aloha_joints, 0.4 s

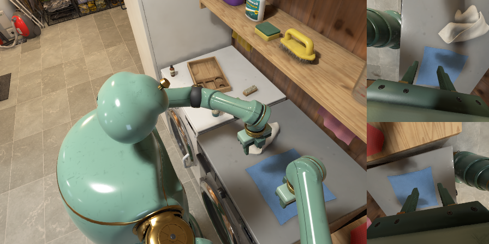R joints 73 47 -67 112 117 -123 13, 447 -217 1050, 8 1 -100, -100 1 -8, 48. L joints 69 9 -64 94 116 -143 39, 451 8 1046, 8 0 -100, 100 0 8, 48. Torso joints 399. Base. Camera 88 -383 1831, 17 62 -77, 92 -38 -10
[1.205, 0.153, -1.112, 1.645, 2.023, -2.495, 0.685, 0.44, 1.275, 0.823, -1.175, 1.961, 2.049, -2.139, 0.235, 0.44, 0.399, 0.000, 0.000, 0.000]

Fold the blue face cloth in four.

[1.279, 0.181, -1.193, 1.647, 2.012, -2.371, 0.636, 0.44, 1.319, 0.835, -1.217, 1.966, 2.050, -2.104, 0.224, 0.44, 0.388, 0.000, 0.000, 0.000]
